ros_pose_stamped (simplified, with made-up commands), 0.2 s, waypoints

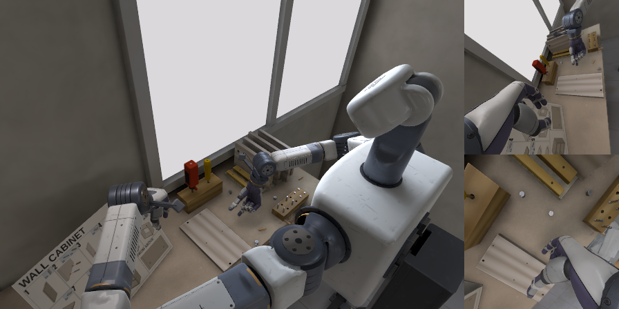R 473 -36 95, 5 82 -57, 2 -57 -82, 53, tips 14 -2 124, 15 90 124, 6 43 74, -10 40 66, -22 39 60. L 462 284 319, 0 0 -100, -64 77 0, 26, tips 15 -26 125, 24 -67 125, 6 -67 125, -10 -40 66, -21 -39 60. Base. Camera -71 545 1031, 54 -55 -64, -69 -73 4
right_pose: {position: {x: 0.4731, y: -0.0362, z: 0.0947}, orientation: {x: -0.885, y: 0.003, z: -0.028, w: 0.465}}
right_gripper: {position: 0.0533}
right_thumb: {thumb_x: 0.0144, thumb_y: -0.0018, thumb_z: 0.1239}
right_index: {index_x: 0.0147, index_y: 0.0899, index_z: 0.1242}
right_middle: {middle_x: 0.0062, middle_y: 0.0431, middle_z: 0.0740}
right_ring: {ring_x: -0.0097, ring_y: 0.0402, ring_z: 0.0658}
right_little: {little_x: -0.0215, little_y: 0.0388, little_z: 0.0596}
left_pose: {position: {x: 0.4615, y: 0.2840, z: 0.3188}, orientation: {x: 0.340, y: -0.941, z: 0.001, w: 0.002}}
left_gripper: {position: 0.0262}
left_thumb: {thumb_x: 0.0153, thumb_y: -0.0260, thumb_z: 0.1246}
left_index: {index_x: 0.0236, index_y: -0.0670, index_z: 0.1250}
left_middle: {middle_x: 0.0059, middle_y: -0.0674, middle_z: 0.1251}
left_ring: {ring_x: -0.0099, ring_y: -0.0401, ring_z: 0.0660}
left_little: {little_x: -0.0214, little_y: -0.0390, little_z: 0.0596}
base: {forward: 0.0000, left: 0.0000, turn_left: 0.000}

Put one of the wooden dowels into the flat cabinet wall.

right_pose: {position: {x: 0.4462, y: -0.0668, z: 0.1091}, orientation: {x: -0.912, y: -0.008, z: -0.066, w: 0.405}}
right_gripper: {position: 0.0444}
right_thumb: {thumb_x: 0.0146, thumb_y: 0.0037, thumb_z: 0.1239}
right_index: {index_x: 0.0157, index_y: 0.0789, index_z: 0.1092}
right_middle: {middle_x: 0.0062, middle_y: 0.0431, middle_z: 0.0739}
right_little: {little_x: -0.0214, little_y: 0.0388, little_z: 0.0597}
left_pose: {position: {x: 0.4606, y: 0.2836, z: 0.3192}, orientation: {x: 0.340, y: -0.941, z: 0.001, w: 0.001}}
left_gripper: {position: 0.0259}
left_thumb: {thumb_x: 0.0153, thumb_y: -0.0263, thumb_z: 0.1246}
left_middle: {middle_x: 0.0068, middle_y: -0.0678, middle_z: 0.1248}
left_ring: {ring_x: -0.0102, ring_y: -0.0402, ring_z: 0.0658}
left_little: {little_x: -0.0208, little_y: -0.0391, little_z: 0.0593}
base: {forward: 0.0000, left: -0.0002, turn_left: 0.000}
